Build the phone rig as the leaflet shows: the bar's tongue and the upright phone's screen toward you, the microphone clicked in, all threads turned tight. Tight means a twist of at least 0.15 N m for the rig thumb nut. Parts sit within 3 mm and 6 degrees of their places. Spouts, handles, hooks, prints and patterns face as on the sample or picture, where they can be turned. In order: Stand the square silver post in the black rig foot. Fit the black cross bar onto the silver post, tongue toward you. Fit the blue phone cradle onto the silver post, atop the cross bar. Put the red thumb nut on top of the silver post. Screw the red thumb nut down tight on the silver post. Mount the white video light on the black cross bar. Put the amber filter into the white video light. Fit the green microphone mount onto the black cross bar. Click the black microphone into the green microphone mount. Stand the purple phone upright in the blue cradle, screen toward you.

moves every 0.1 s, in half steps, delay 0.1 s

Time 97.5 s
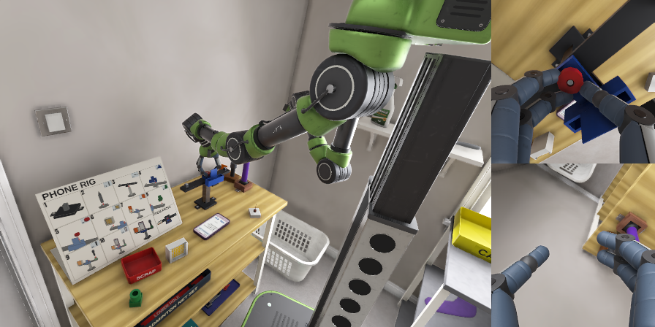C528 R563609566483594530487528405053t500464645i512534646m488534646e605612471 L477649501500600499600500505014t500517644i512477647m488493644e512580432

R422534391477486489500 L500474498t500504500i500497500m500495500
R418536383477484489500 L500450498502500502500t500514501i500489500m500478502
R419536379479482490500 L493440495508498508500t500526500i500482499m500468502
R418536377480482492500 L488444491514494517500t500521500i500487499m500469501
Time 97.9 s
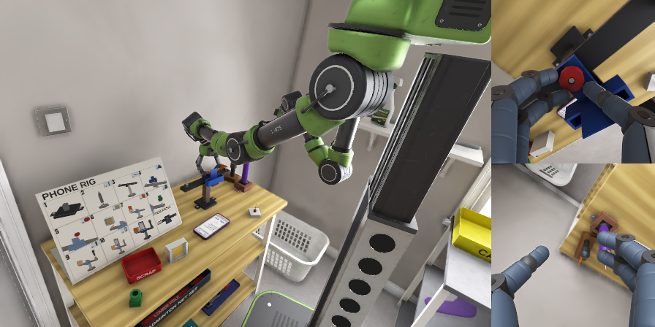C528 R550614550487597518495518402053t500464645i512534646m488534646e607612471 L477645501500600500600500505033t500526645i512470647m488481645e513582431

R420536375483480496500 L475454481523494528500t500510500i500494499m500485500
R418536375485480497500 L465460473529496538500t500501501i500499500m500496501
R420536375486478501500 L451464458532504550500m500501501
R418536375488478501500 L439466440532512558500
